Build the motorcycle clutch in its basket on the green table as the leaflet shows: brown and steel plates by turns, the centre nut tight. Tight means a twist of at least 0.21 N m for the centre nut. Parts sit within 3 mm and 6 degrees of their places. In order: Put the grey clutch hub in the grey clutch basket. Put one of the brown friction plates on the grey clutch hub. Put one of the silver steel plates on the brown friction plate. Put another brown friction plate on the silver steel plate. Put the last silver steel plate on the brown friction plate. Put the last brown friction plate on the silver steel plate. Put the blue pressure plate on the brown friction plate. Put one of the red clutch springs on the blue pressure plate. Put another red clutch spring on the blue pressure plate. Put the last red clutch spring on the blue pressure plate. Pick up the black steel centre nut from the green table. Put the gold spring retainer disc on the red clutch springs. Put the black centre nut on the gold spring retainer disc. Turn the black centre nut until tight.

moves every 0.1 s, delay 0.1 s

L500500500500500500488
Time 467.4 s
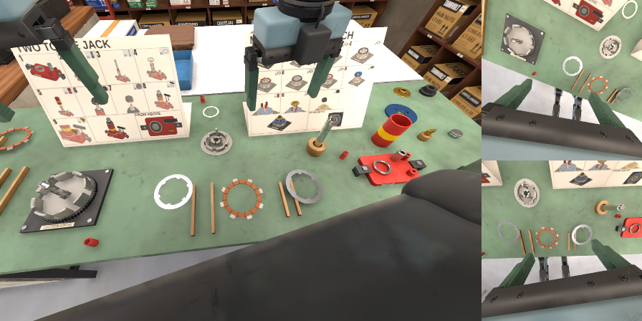C556 R514553315500600501595500530110e590512307 L431544296500600500595500530110e379506242

R507504500 L504506505500501500500
R518510499 L511516513500503500500
R529517499 L518525520500504500500
R536521499 L523531525500505500500
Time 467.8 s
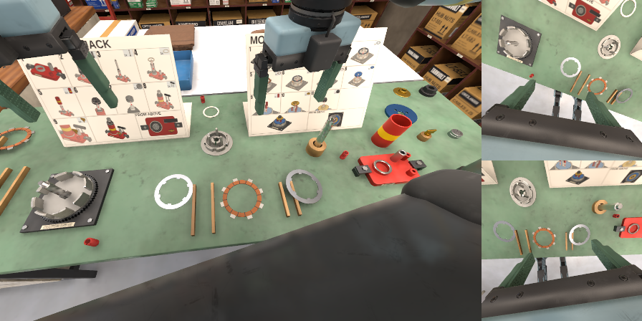C556 R520556315500600501595500530110e594514306 L434548300501600500596499528098e381507245

R539523498 L524534527500506500500
R540523498e537517480 L524534527500506500500e522512526
R540524498e536518477 L524534527501506500500
R541523498e533519475 L524534527501506501500
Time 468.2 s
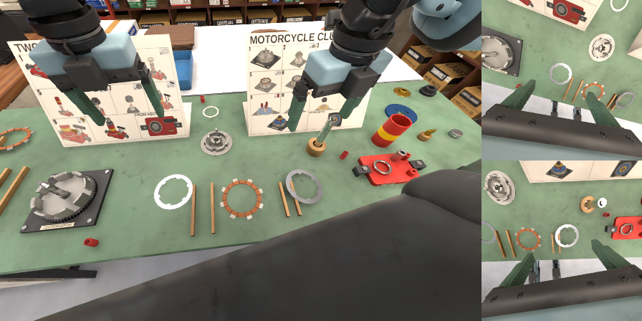C556 R537567314500600501595500530110e609522299 L445563312501600499598500519098e389513256

R539523498e533520473 L524534528501506500500
R537522498e527517473 L525534528501506500500
R531518499 L524534527500506500500
R524513499 L524534527500506500500
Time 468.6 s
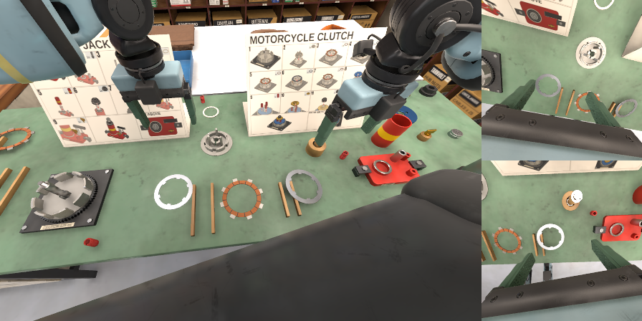C556 R554577313500600501595500530110e624531287 L456578324500600500600500510098e401520267

R514508499 L524534527501506500500
R505503500 L524534527501506500500
L523533527501506500500
L522532526501506500500
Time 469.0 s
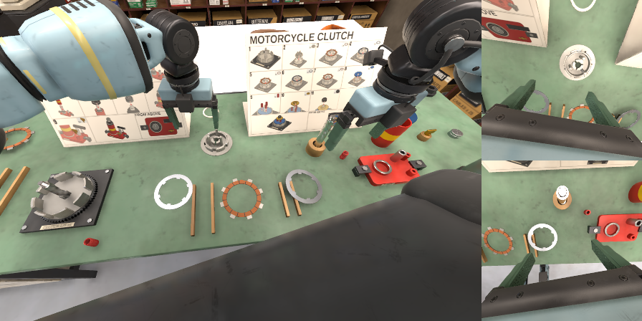C556 R559580313500600501595500530110e629534281 L466593336500600499600500501098e416531276

R500500500499500500500 L519527522501505500500
L515521516500503500500
L508512510501502500500
L503504504501501500500
